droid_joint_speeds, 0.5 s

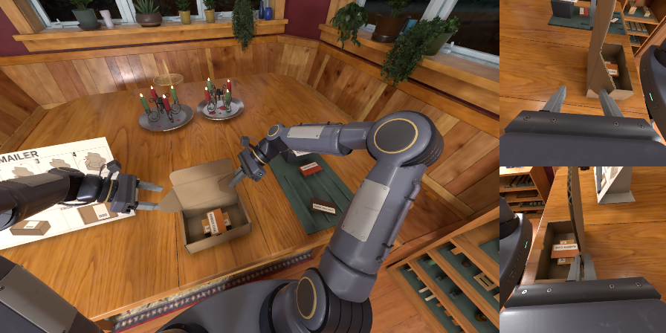R joints 22 30 27 98 20 59 -102, 457 -83 918, -6 76 -64, 100 8 0, 5. L joints -11 26 -30 99 45 72 -124, 465 155 918, 5 -77 -64, -100 -7 0, 64. Torso joints 405. Base. Head -17 46. Camera 50 -24 1420, 66 -20 -72, -29 -96 0

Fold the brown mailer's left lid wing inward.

[0.00, 0.00, 0.00, 0.00, 0.00, 0.00, 0.00, 1.00, -0.20, -0.09, 0.10, 0.24, 0.05, -0.28, 0.11, 0.42, 0.000, 0.000, 0.000, 0.000, 0.00, 0.00]
